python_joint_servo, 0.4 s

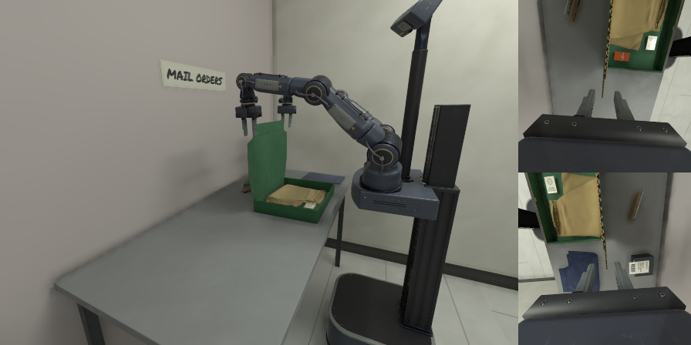R joints 6 50 34 34 -41 103 -81, 619 -243 404, 0 9 -100, 100 0 0, 35. L joints -5 47 -2 34 -14 99 -89, 619 239 404, 0 -9 -100, -100 0 0, 35. Torso joints 584. Base. Camera 89 1211 520, 43 -86 -27, -90 -44 -2
right.servo_j([0.113, 0.865, 0.602, 0.595, -0.720, 1.805, -1.413])
right.gripper.move(0.035)
left.servo_j([-0.082, 0.827, -0.032, 0.591, -0.241, 1.733, -1.551])
left.gripper.move(0.035)
torso.move(0.584)
base.move(0.000, 0.000, 0.000)

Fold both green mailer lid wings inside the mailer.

right.servo_j([0.174, 0.863, 0.624, 0.722, -0.721, 1.704, -1.378])
left.servo_j([-0.060, 0.814, -0.030, 0.718, -0.239, 1.615, -1.544])
torso.move(0.585)
